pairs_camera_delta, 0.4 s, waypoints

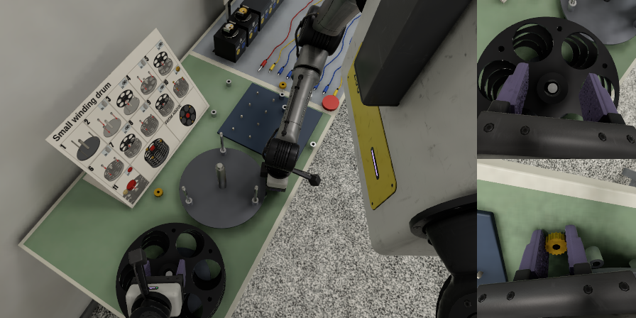R 110 69 940, 1 46 89, -16 88 -45, 24. L -158 237 674, -2 -30 95, 100 -3 1, 64. Base. Camera 880, -1 -46 -89

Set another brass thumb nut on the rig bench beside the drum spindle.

R: position x=-30 y=-86 z=-61 rotation rx=-0.1 ry=+4.1 rz=+7.9 grip=-24 | L: position x=+0 y=+0 z=+0 | base forward=+0 left=+0 turn_left=+0.0
